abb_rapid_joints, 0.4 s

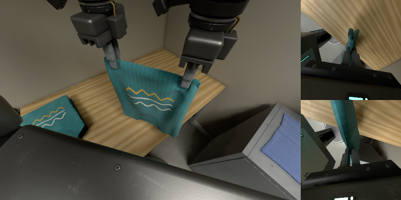R joints 145 8 -91 115 -67 51 126, 325 -22 1247, 0 0 -100, 99 -14 0, 7. L joints 151 29 -105 125 -70 52 -89, 353 181 1245, 0 1 -100, 99 -13 0, 7. Torso joints 743. Base. Head 14 54. Camera 121 17 1428, 56 14 -81, 25 -97 0
T_ROB_R: MoveAbsJ [144.7,7.8,-90.9,114.8,-66.9,50.7,125.8], vmax, fine, tool0;
T_ROB_R: g_MoveTo 7.3;
T_ROB_L: MoveAbsJ [151.0,29.0,-105.0,125.4,-70.3,52.2,-89.1], vmax, fine, tool0;
T_ROB_L: g_MoveTo 7.4;
Set_torso [742.7];
Set_base [0.0,0.0,0.0];
Set_head [14.4,54.4];

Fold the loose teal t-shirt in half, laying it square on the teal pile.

T_ROB_R: MoveAbsJ [144.9,7.5,-90.6,114.7,-66.9,50.7,126.0], vmax, fine, tool0;
T_ROB_R: g_MoveTo 5.1;
T_ROB_L: MoveAbsJ [151.3,29.4,-104.8,125.8,-70.4,52.3,-88.7], vmax, fine, tool0;
T_ROB_L: g_MoveTo 4.9;
Set_base [0.2,0.0,9.9];
